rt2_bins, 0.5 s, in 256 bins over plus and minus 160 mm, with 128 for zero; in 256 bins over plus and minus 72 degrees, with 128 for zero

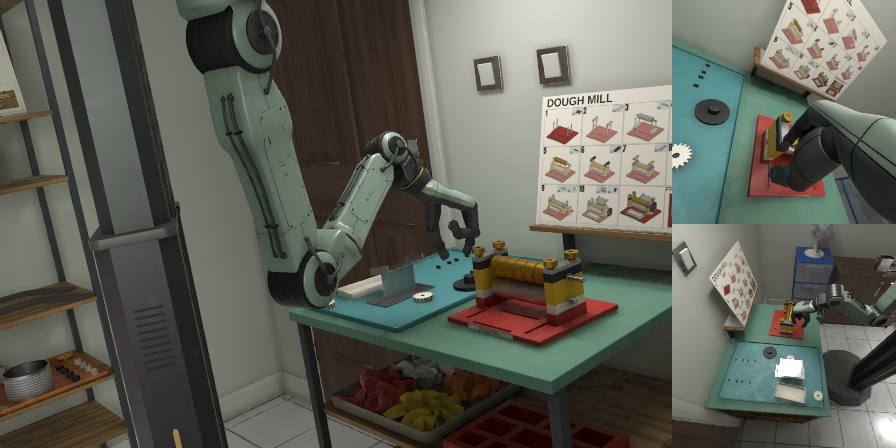R 472 257 911, 1 1 -100, 100 -1 1, 17, tips 20 30 148, 20 79 150, 8 52 89, -13 48 80. Base. Camera -1 -1158 1300, 16 97 -20, 97 -19 -16

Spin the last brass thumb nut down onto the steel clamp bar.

0 152 114 128 128 129 136 214 128 128 128 128 131 129 128 128 128 128 128 128 128 128 128
